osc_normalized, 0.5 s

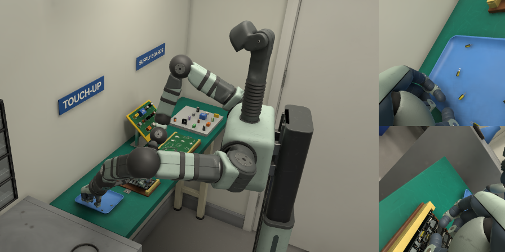R 409 -15 23, 3 9 -100, 26 96 10, 4, tips 15 27 90, 15 51 91, 5 36 62, -8 34 55. L 560 145 20, -1 0 -100, -85 53 1, 4, tips 14 -27 90, 15 -52 92, 6 -36 62, -8 -34 55. Base. Camera 89 1257 1049, 11 -86 -49, -98 -18 8

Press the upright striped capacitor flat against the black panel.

[0.004, 0.002, -0.008, 0.000, 0.000, 0.000, 0.89, 0.000, 0.000, 0.000, 0.000, 0.000, 0.000, 0.000, 0.000, 0.000, 0.000, 0.000, 0.000, 0.000, 0.000, 0.000, 0.000, 0.000, 0.000, 0.88, 0.000, 0.000, 0.000, 0.000, 0.000, 0.000, 0.000, 0.000, 0.000, 0.000, 0.000, 0.000, 0.000, 0.000, 0.000]
